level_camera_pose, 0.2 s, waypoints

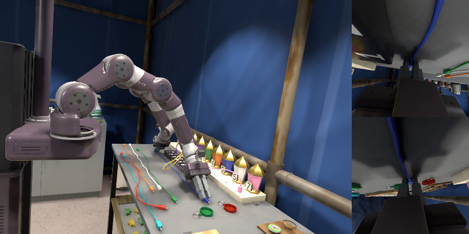R 152 374 748, 34 70 -63, 88 0 47, 11. L -76 375 1281, -27 71 65, -92 0 -38, 11. Base. Camera 1223, 1 12 99, 99 -12 0
R538594437534570437588500547011 L481594570473571565408500462011 B500500500

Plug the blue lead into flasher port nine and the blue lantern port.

R538592437532573439589498545000 L482591569476574563408503461000
